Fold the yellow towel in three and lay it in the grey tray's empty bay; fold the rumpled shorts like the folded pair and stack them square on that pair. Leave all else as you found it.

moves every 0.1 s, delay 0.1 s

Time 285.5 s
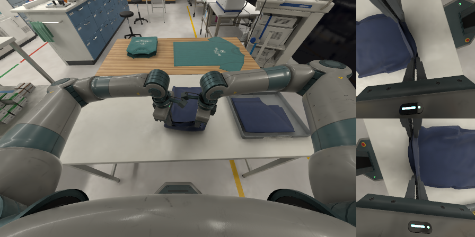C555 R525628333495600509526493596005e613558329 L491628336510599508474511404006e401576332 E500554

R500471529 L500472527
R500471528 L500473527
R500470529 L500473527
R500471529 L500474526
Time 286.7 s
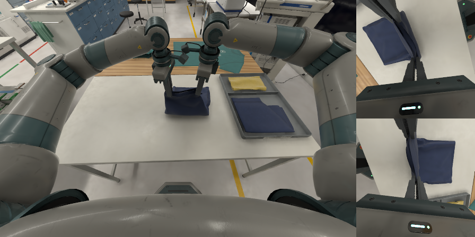C555 R525602360495600508526494596005e609544331 L491605360509599508474510404006e405560336 E500554

hold
hold
hold
hold
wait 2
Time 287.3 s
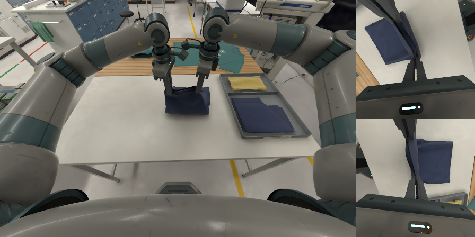C555 R525601362495600508526494596005e609543331 L491604362509599508474510404006e406559336 E500554

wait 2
B506500500
B517500499
B529500499
B537500499
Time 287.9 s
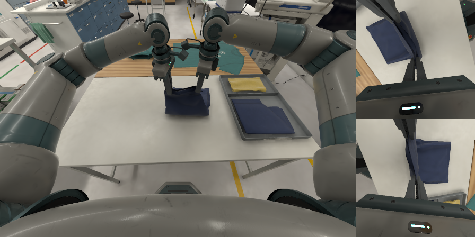C554 R525600363495600509526493596005e609543332 L491603363509599508474510404006e406559336 E500554

B541500499
B539500499
B531500499
B520500499
